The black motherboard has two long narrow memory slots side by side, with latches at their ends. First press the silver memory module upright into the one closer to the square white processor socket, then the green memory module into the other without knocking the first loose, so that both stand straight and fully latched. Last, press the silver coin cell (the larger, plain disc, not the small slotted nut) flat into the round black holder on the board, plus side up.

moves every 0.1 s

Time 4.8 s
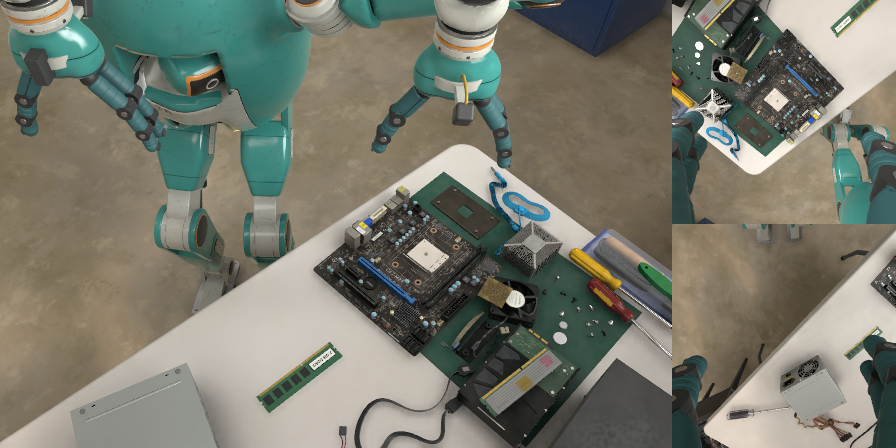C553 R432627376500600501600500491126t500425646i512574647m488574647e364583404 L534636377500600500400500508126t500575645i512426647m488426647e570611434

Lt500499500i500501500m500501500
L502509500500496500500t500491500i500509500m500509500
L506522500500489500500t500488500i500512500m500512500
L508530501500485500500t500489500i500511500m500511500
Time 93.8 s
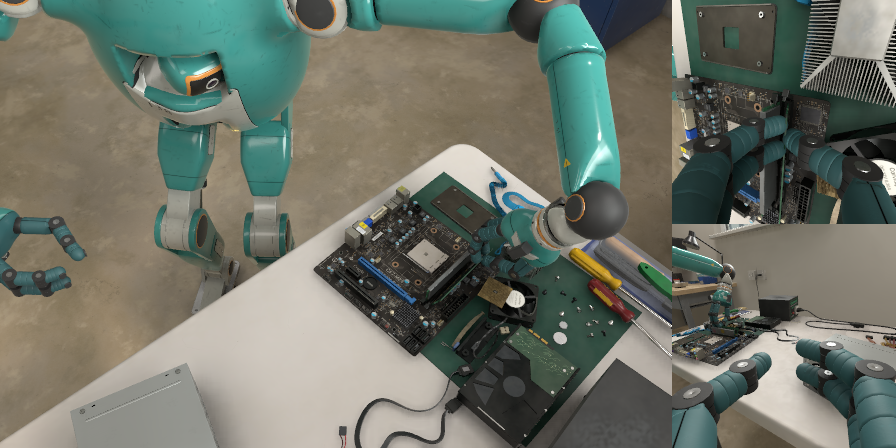C553 R417666356595509469469500405020t500481646i512518646m488518647e317675432 L561701384464588532564548439000t500508644i512495646m488495646e573625435

L499502500502501498500
L499502500501501498500
hold
hold
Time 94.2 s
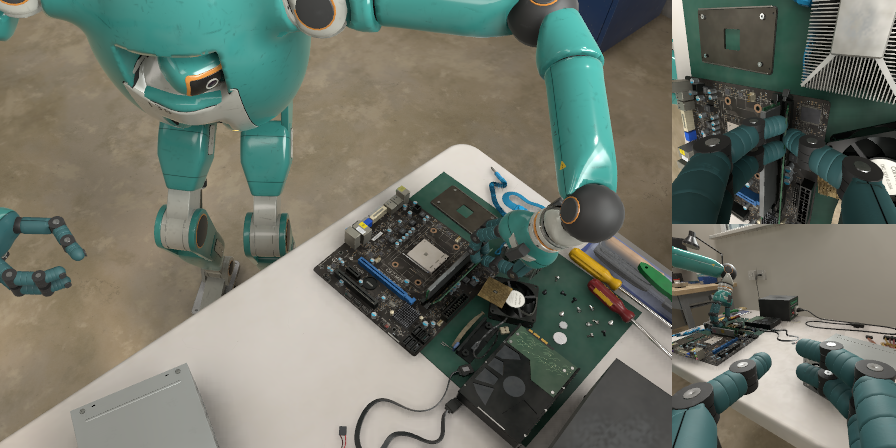C553 R416666356595509469469500405020t500481646i512518646m488518647e317674432 L561701383466588533564547439000t500508644i512495646m488495646e573627435

hold
L499501500
L499499499499500499500
hold
hold
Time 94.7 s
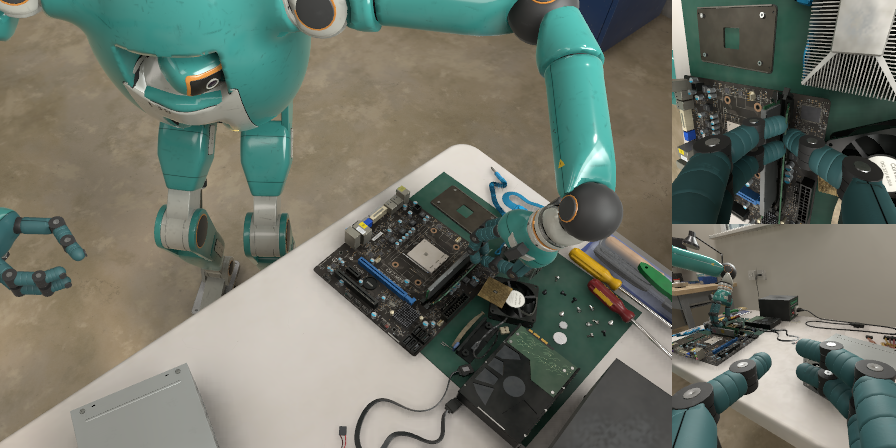C553 R417666356595509469469500405020t500481646i512518646m488518647e317675432 L561701383467589533564546439000t500508644i512495646m488495646e573626435

L500500500
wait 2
L500500501
hold
L500500501
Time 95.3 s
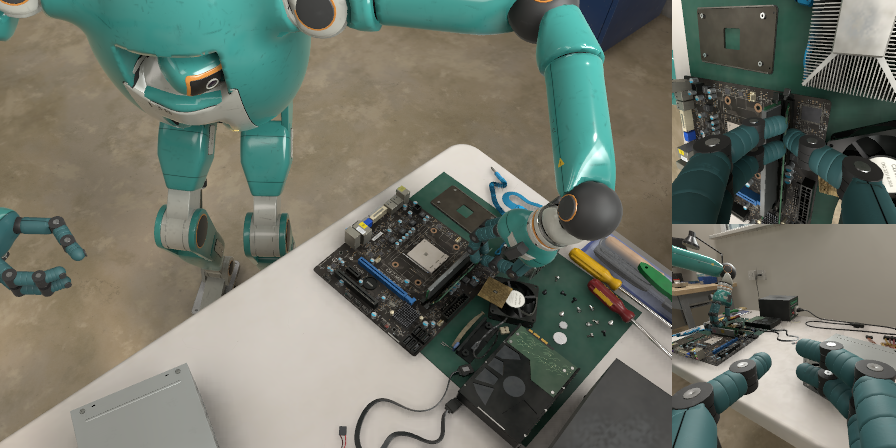C553 R417666356595509469469500405020t500481646i512518646m488518647e317674432 L561701383467589533564546439000t500508644i512495646m488495646e573625435

hold
hold
hold
L500500500500501500500
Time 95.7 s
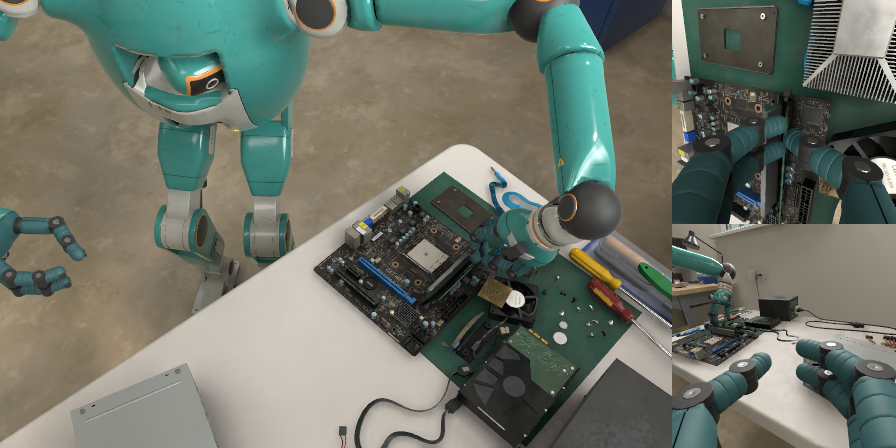C553 R417666356595509469469500405020t500481646i512518646m488518647e317674432 L561701384467589533564546439000t500508644i512495646m488495646e573625435

hold
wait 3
L499501500
hold
L500501500
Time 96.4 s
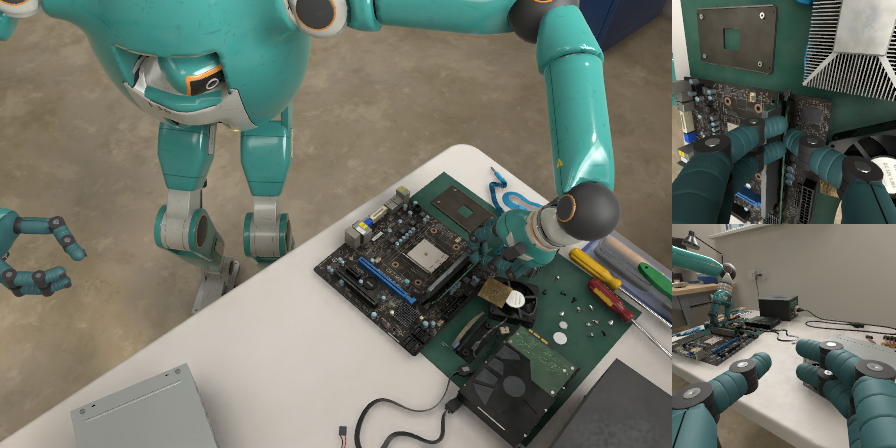C553 R417666356595509469469500405020t500481646i512518646m488518647e317675432 L560701384467589533564546438000t500508644i512495646m488495646e573625435

L500501500
hold
hold
L500501500500500501500
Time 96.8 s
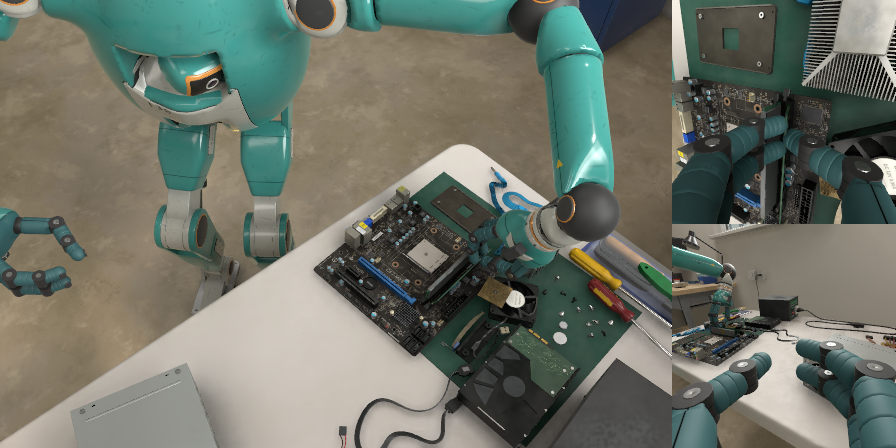C553 R417666356595509469469500405020t500481646i512518646m488518647e317675432 L560702384467589533564546438000t500508644i512495646m488495646e573626435

hold
hold
hold
Lt500506500i500494502m500494502
Lt500504499i500492503m500492503
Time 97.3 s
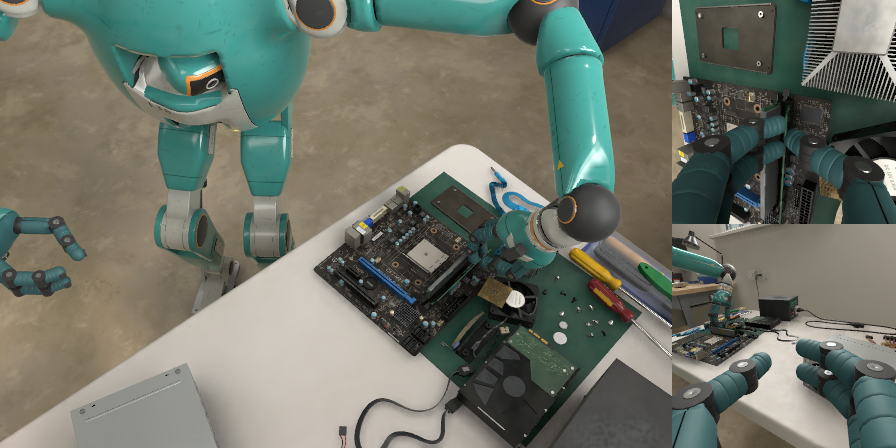C553 R417666356595509469469500405020t500481646i512518646m488518647e317675432 L560702384467588533563547438000t500510644i512493647m488493646e573626435

Lt500505499i500491503m500491503
Lt500504500i500491503m500491503
Lt500502501
Lt500500501i500496501m500496501
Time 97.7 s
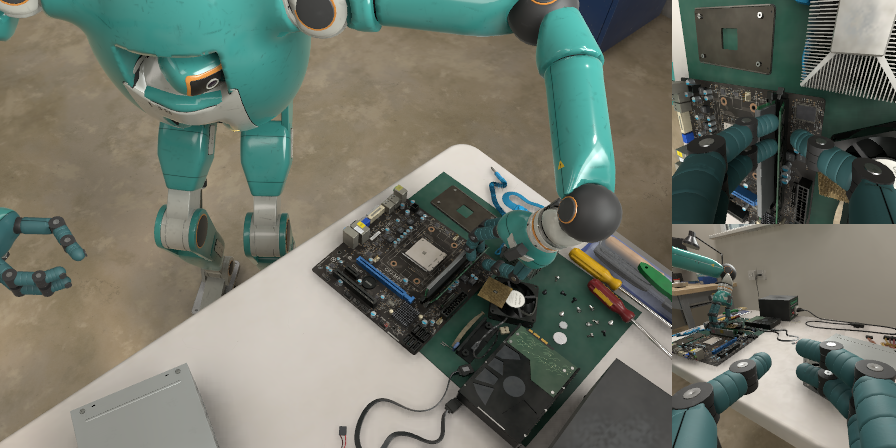C553 R417666356595509469469500405020t500481646i512518646m488518647e317675432 L561702383467588533563547438010t500514644i512487649m488487648e573626435

hold
hold
hold
L500498500
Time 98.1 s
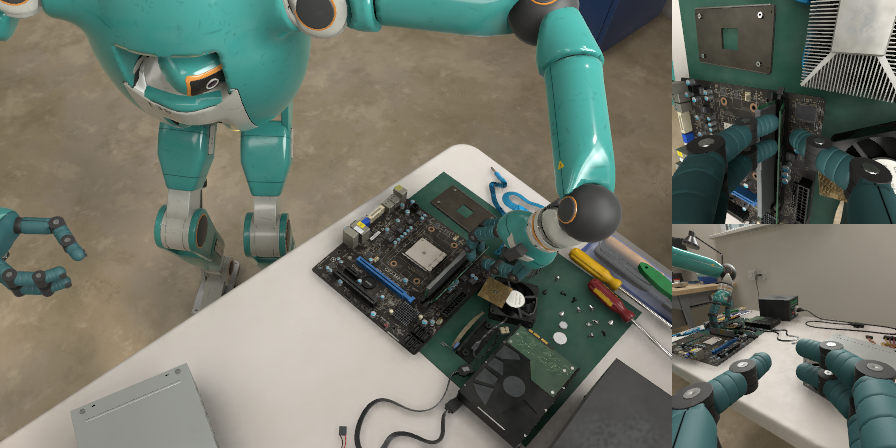C553 R417666356595509469469500405020t500481646i512518646m488518647e317675432 L561702384467588533563547438009t500513645i512487649m488487648e573626435

L501496498
L499493495i500505498m500505498
L495493491499500499500t500501500i500505498m500505498
L485495485495500495500
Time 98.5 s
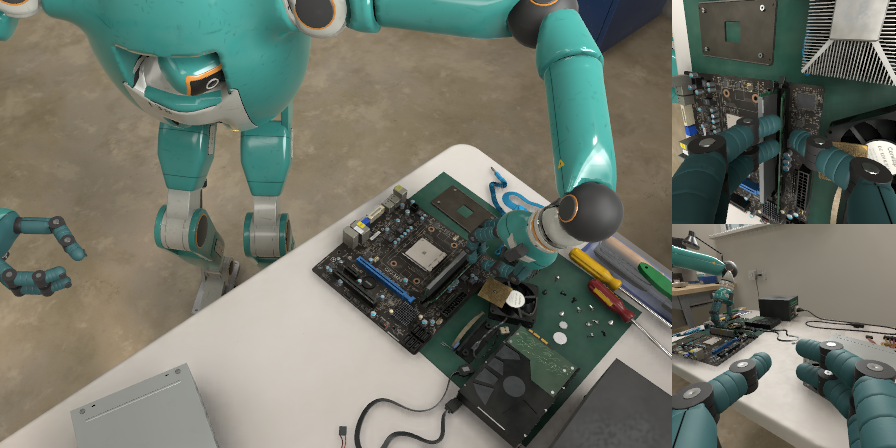C553 R417666356595509469469500405020t500481646i512518646m488518647e317675432 L559699380468589532564545438006t500514645i512490647m488490647e573627434

L485498488494500495500t500502501i500501499
L493498495497500497500
hold
L501500500
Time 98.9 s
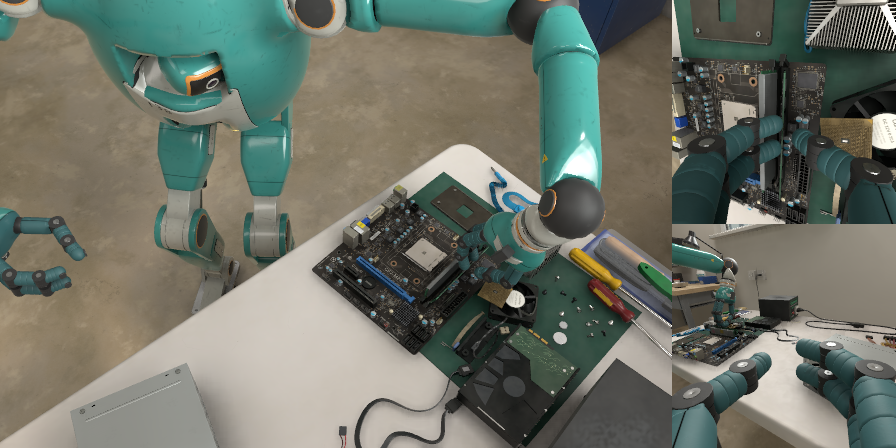C553 R417666356595509469469500405020t500481646i512518646m488518647e317674432 L556699378472592528566540436008t500515645i512491647m488491647e573625434

L500500500
L498500499499500499500t500495500i500505500m500505500
L494499495497499497500
L491499492496499496500t500495500
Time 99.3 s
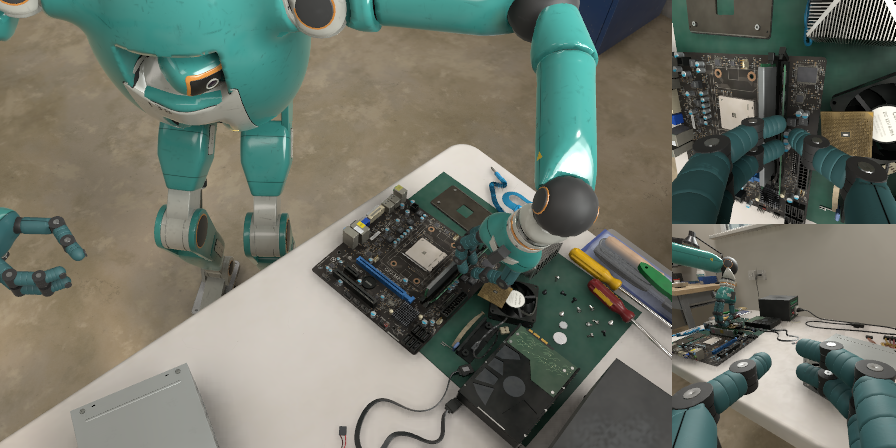C553 R417666356595509469469500405020t500481646i512518646m488518647e317675432 L555699376474593525568536436000t500511646i512494647m488494647e573625434

L493499495t500495500
L497501499499500499500t500495500
L499502500t500499499i500501499m500502499
L499502501t500495498i500505498m500505498
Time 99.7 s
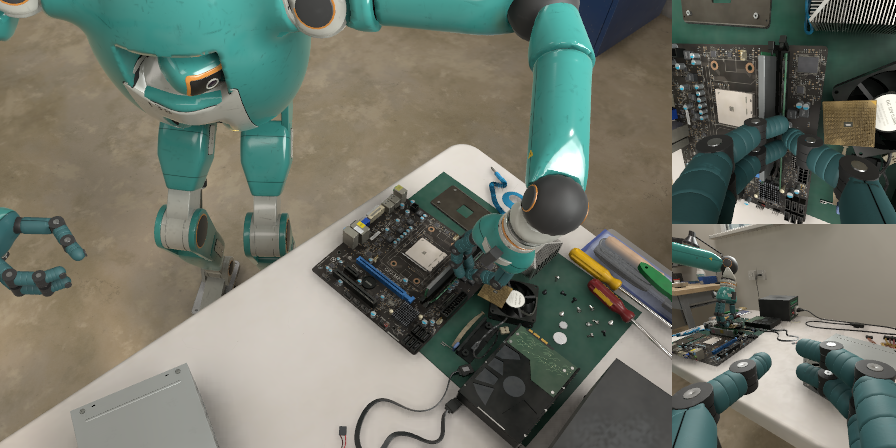C553 R417666356595509469469500405020t500481646i512518646m488518647e317675432 L553699376476594524568534435000t500508645i512496646m488496646e573624434

L499503502t500490495i500509496m500509496
L499502502t500485492i500512494m500512494
L499501501t500490494i500508496m500508496
L499501501t500497499i500502499m500502499
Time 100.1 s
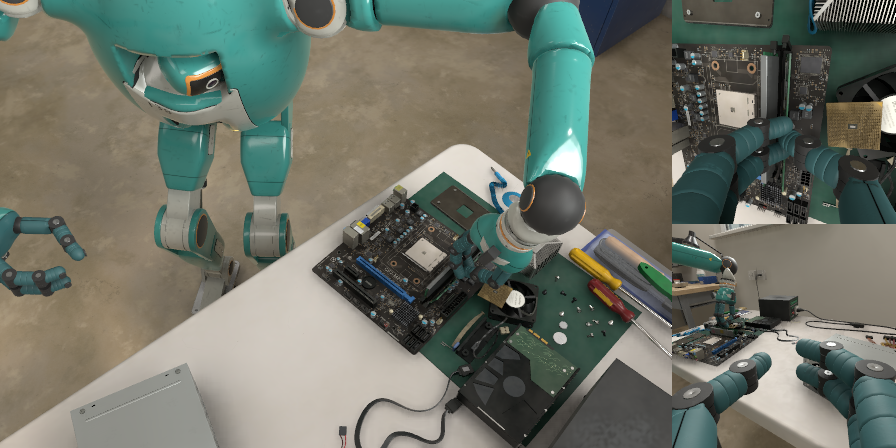C553 R417666356595509469469500405020t500481646i512518646m488518647e317675432 L553700376476594524568534435000t500505644i512499645m488499645e573624434

L498501503t500501501i500500501m500500501
L496501504t500501500i500499500m500499500
L496501504t500493497i500505498m500505498
L497501503t500487494i500509496m500509496
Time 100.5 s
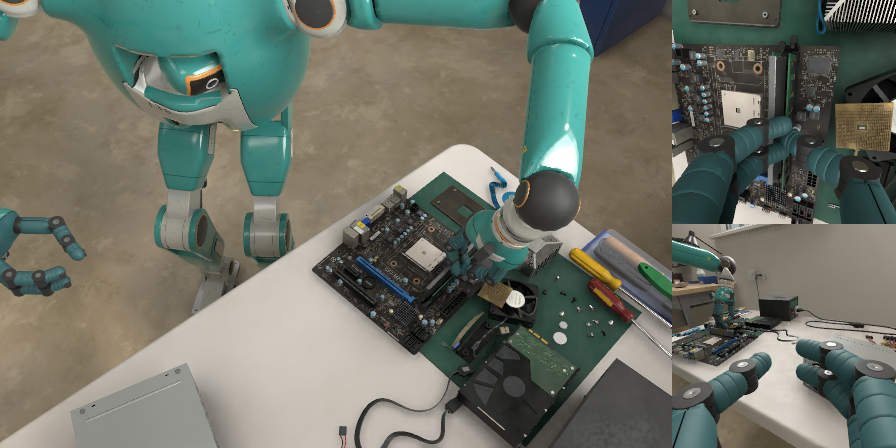C553 R416666356595509469469500405020t500481646i512518646m488518647e317675432 L551699378476594523568534435000t500506644i512498645m488499645e573622435

L498501503t500486493i500510495m500510495
L498501502
hold
Lt500489494
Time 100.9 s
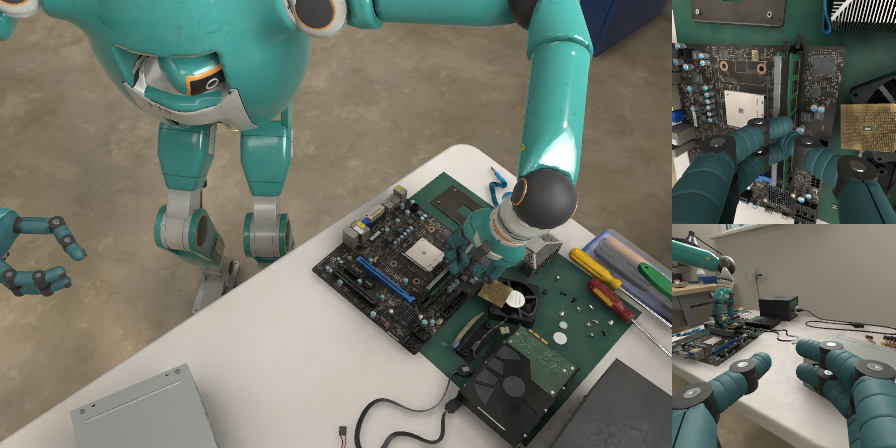C553 R417666356595509469469500405020t500481646i512518646m488518647e317675432 L551699378476594523568534435000t500504644i512499645m488499645e573621435

hold
hold
L500502501
hold
L500503500
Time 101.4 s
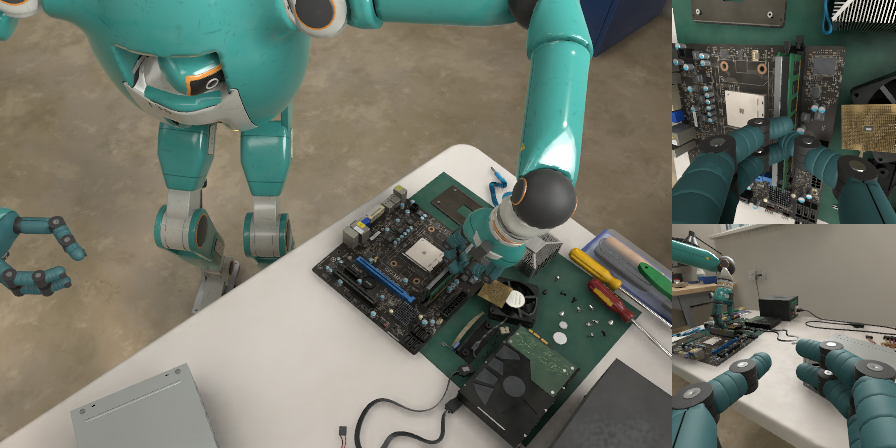C553 R416666356595509469469500405020t500481646i512518646m488518647e317675432 L551699378476594523568534435000t500504644i512499645m488499645e573621435

L500504500
L500505500i500509496m500509496
L500506500
L500507500
L500508501
L500501500
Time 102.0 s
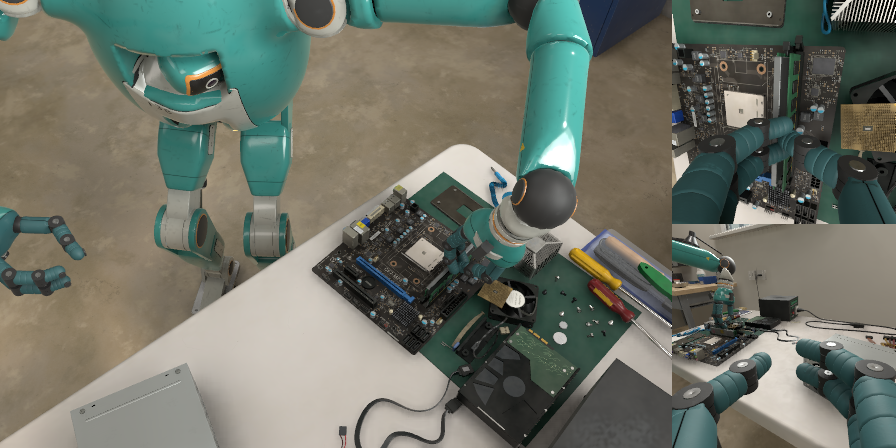C553 R416666356595509469469500405020t500481646i512518646m488518647e317675432 L551699378476594523568533435000t500504644i512499645m488499645e573621435

hold
hold
hold
L500501500
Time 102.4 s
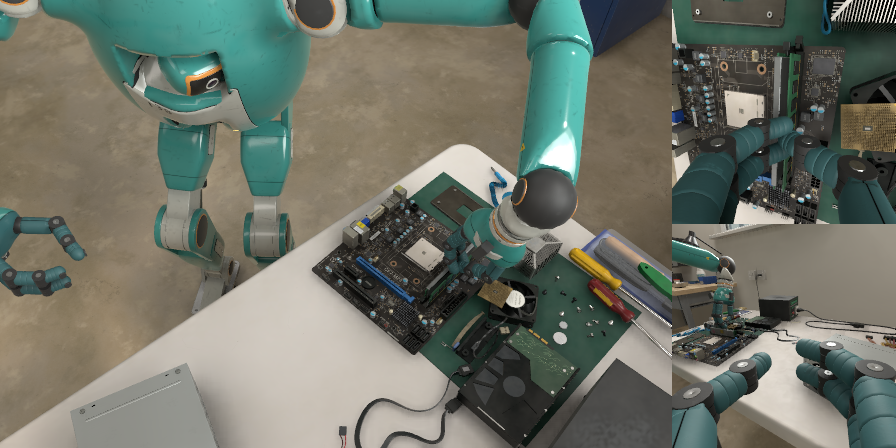C553 R416666356595509469469500405020t500481646i512518646m488518647e317675432 L551699378476594523568534435000t500504644i512499645m488499645e573621435

hold
L500498501500501500500t500491495i500507497m500507497
L499491501499505500500t500509502i500488503m500488503
L499485500497509500500t500535505i500462505m500462505
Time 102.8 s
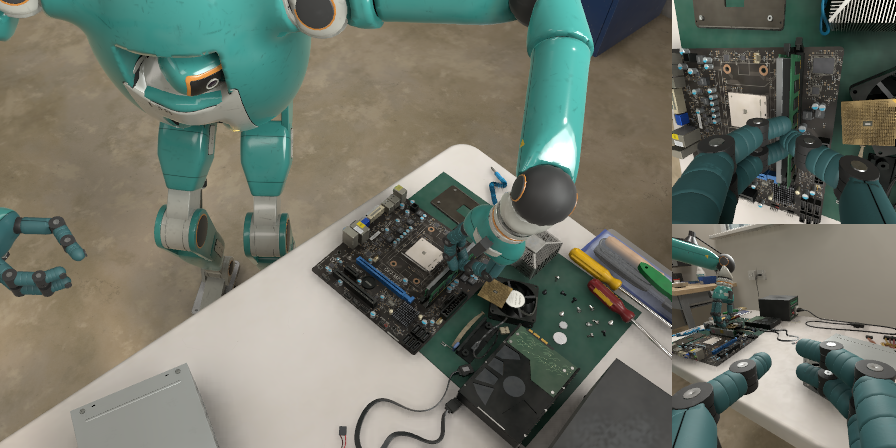C553 R417666356595509469469500405020t500481646i512518646m488518647e317675432 L551697378477594524565533431000t500507644i512495646m488495646e572620435

L499488500496513500500t500550503i500446502m500446502
L499496501496516500500i500456499m500456499
L499500501496517500500t500527497i500472496m500472496
L499500500496517499500i500488497m500488497
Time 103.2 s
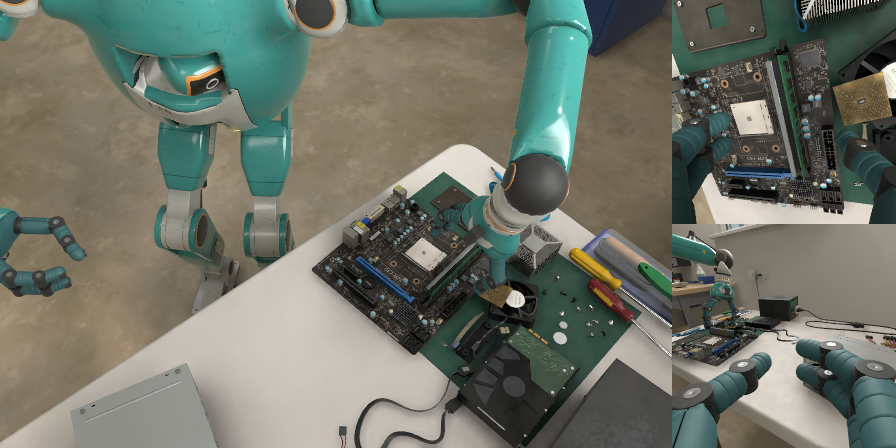C553 R417666356595509469469500405020t500481646i512518646m488518647e317674432 L550695379483596522547528416093t500555647i512445647m488445647e572617436

L499500501495517499500
L499501501495517500500
L499501501496516500500
L499501500496516500500
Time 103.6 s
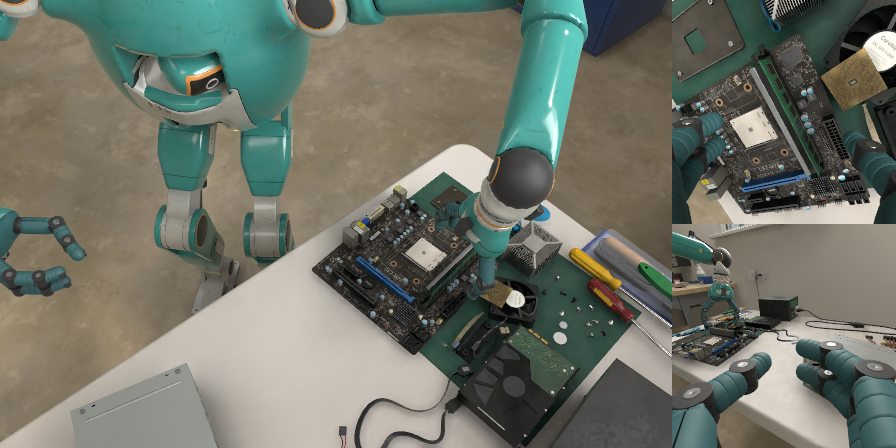C553 R417666356595509469469500405020t500481646i512518646m488518647e317675432 L550695379489597519524522405099t500559646i512442647m488442647e571614437

L499500501495517500500
L499500501495517500500
L499501501496517500500
L499501501496517500500
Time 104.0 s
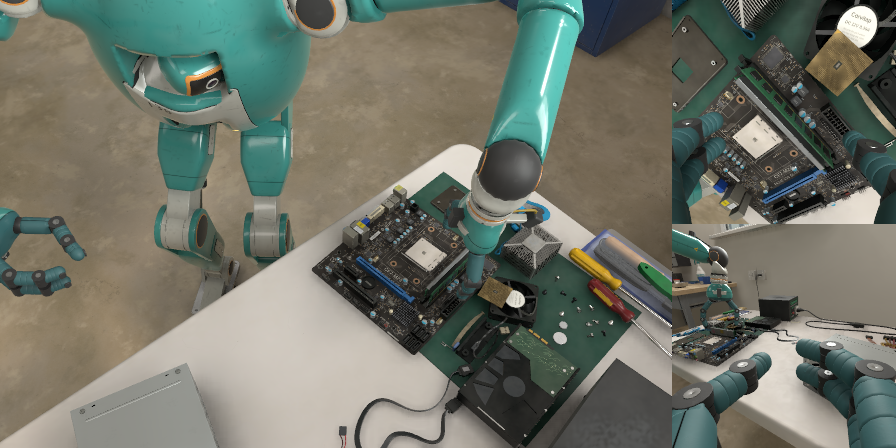C553 R417666356595509469469500405020t500481646i512518646m488518647e317675432 L550695379493599515498515401100t500559646i512442647m488442647e570610438

L499501501495516500500
L499500501495516499500
L499500501496517499500
L499501501496517500500
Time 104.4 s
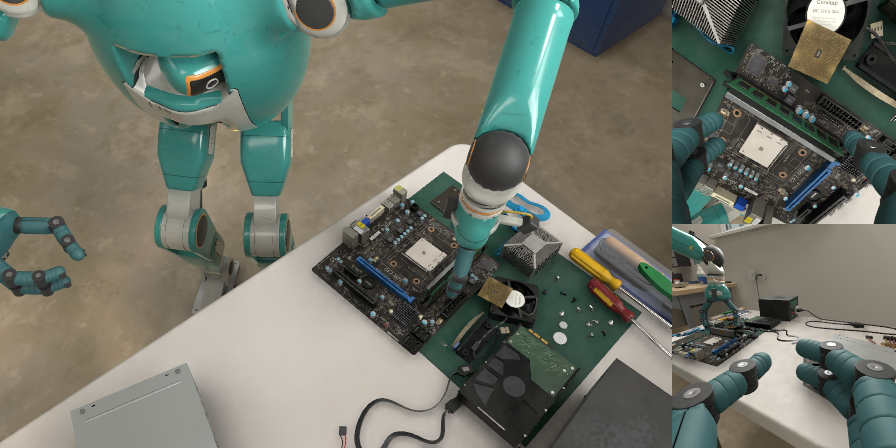C553 R417666356595509469469500405020t500481646i512518646m488518647e317675432 L549695379497600510473508404100t500559646i512442647m488442647e568605439

L499501501496517500500
L499500501495517500500
L499501501495517500500
L500501501495516500500
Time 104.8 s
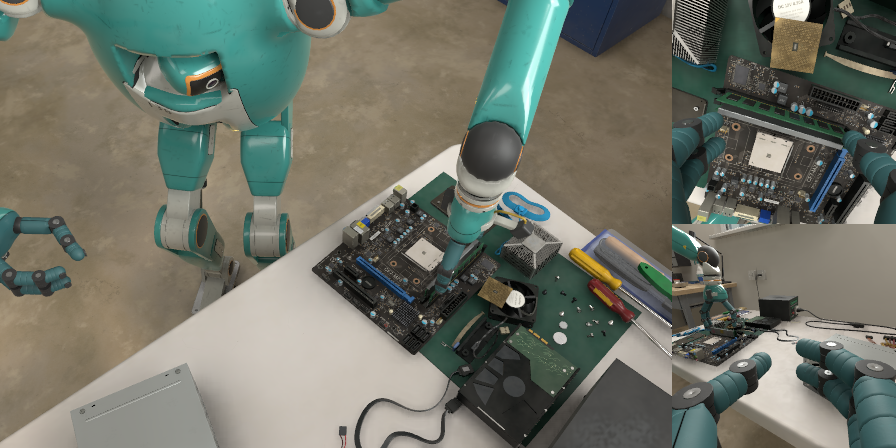C553 R417666356595509469469500405020t500481646i512518646m488518647e317675432 L549696380499600503449502414100t500559646i512442647m488442647e567600441

L500501501496516500500
L500500501496515500500
hold
L500500500
